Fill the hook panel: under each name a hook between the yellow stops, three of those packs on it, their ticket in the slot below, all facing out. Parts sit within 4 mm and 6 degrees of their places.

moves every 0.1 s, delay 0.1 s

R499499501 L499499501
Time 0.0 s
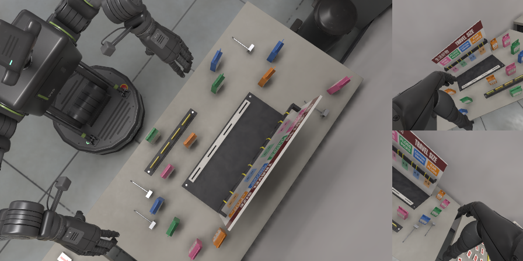C583 R431721215500600500585500447096t515488623i521606624m504606625r487607622l472604602e347717216 L477716327500600500415500553096t515512623i521394624m504394625r487393622l472396602e457706410

hold
R499500501 L499500501
Re498498500 Le500497501
Re497496500 L500500500e500495503
Re496494500 Le499493504
R500500500e496494500 Le499493504
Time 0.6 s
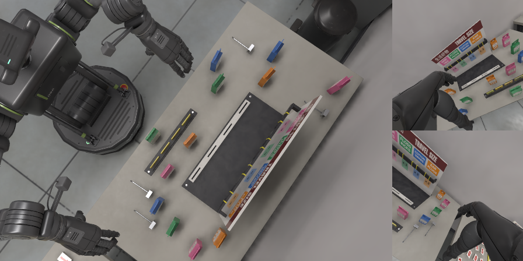C583 R431721215500600500585500447096t515488623i521606624m504606625r487607622l472604602e346716215 L478716327500600500415500553096t515512623i521394624m504394625r487393622l472396602e456705410

R500501500e495492500 Le499492505
Re494491499 Le499490505
Re493490499 L499500501e499489506
Re493489500 Le499488506
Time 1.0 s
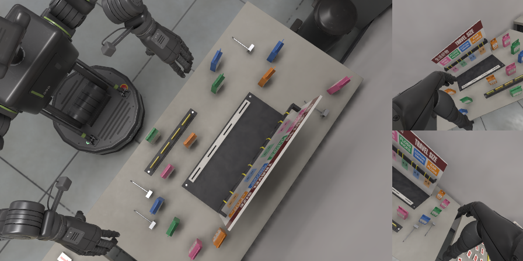C583 R431721215500600500585500447096t515488623i521606624m504606625r487607622l472604602e344713215 L478716327500600500415500553096t515512623i521394624m504394625r487393622l472396602e456701412

Re493488500 Le498487506
Re493487500 Le498486506
Re493487500 Le499486506
Re493486500 Le499485506
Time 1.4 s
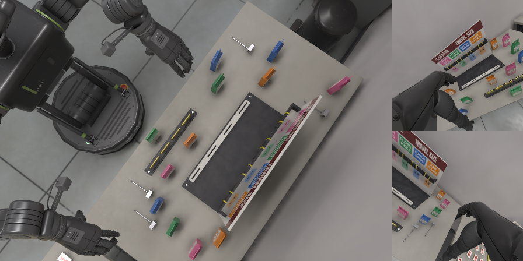C583 R431721215500600500585500447096t515488623i521606624m504606625r487607622l472604602e341708215 L477716327500600500415500553096t515512623i521394624m504394625r487393622l472396602e455696414

Re493486500 Le499485505
Re493486500 Le499485505
Re493486500 Le499485505
Re494486500 Le499485505
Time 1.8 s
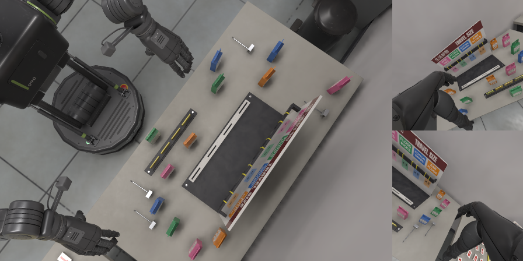C583 R431721215500600500585500447096t515488623i521606624m504606625r487607622l472604602e338702215 L477717327500600500415500553096t515512623i521394624m504394625r487393622l472396602e455690417

Re494486500 Le500485504
Re494485500 Le500485504
Re495485500 Le500485504
R499499501e495486500 L499499501e500485503
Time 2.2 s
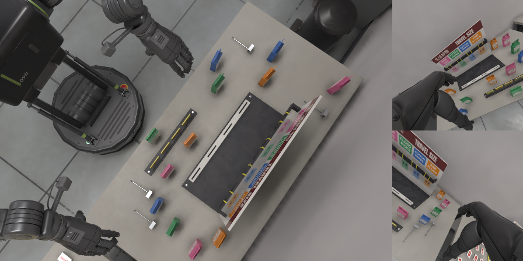C583 R431721215500600500585500447096t515488623i521606624m504606625r487607622l472604602e336696215 L477716327500600500415500553096t515512623i521394624m504394625r487393622l472396602e454683418

Re496486499 Le500485503
Re496486499 Le501485502
Re496485499 Le501484502
R499498501e496484499 Le501484502
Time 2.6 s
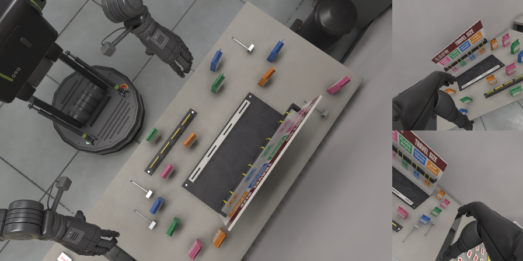C583 R431721215500600500585500447096t515488623i521606624m504606625r487607622l472604602e334690215 L477716327500600500415500553096t515512623i521394624m504394625r487393622l472396602e455677419

Re497486499 L499499501e501486502
Re497488499 Le501488501
Re498491499 Le501491501
Re499493499 L499498501e501493501
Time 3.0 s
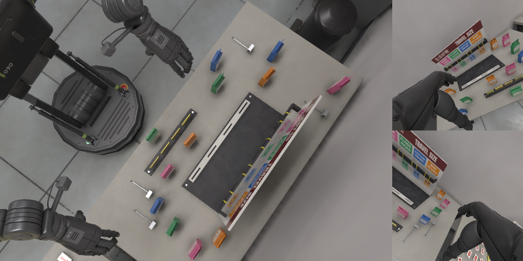C583 R431721215500600500585501447096t515488623i521606624m504606625r487607622l472604602e333685215 L477716327500600500415500553096t515512623i521394624m504394625r487393622l472396602e455671420

Re499494499 Le501494500
R499498501
R499498501e500496500 Le501497500
L499498501
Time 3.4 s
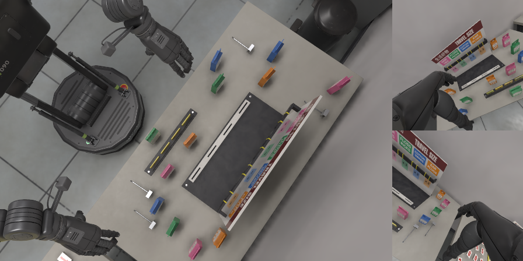C583 R431721215500600500585500447096t515488623i521606624m504606625r487607622l472604602e333682215 L478716327500600500415500553096t515512623i521394624m504394625r487393622l472396602e456669420

hold
hold
hold
hold
